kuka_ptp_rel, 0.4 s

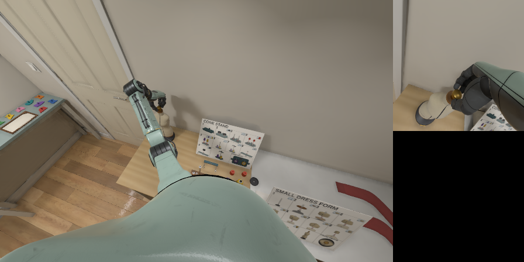R joints -40 44 73 -31 -95 50, 685 388 352, 0 0 -100, 95 -32 0, 26, tips 18 33 148, 30 79 150, 8 78 149, -14 52 67. Torso joints 772. Base. Head 12 54. Camera 101 15 983, 57 12 -81, 20 -98 0

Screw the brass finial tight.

PTP_REL {A1 5.98, A2 -4.63, A3 9.01, A4 19.97, A5 7.95, A6 -33.55}
GRIP(27.4)
SET_ring({ring_x 0.0, ring_y -1.1, ring_z 2.0})
